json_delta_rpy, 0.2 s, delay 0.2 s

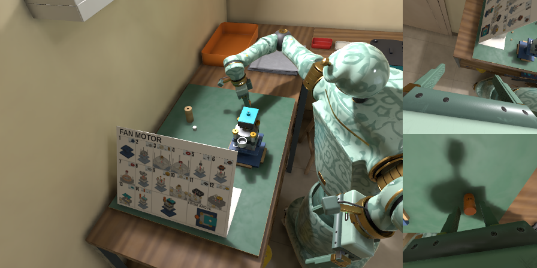R 346 -404 887, -28 4 -96, -16 -99 0, 45. L 401 340 1135, 43 -26 -86, -50 -87 1, 110. Base. Camera 617 565 1728, -3 -70 -72, -98 15 -11

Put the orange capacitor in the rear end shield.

{"right": {"position": {"x": 0.3, "y": 0.0, "z": -0.5}, "grip": 0.32}}
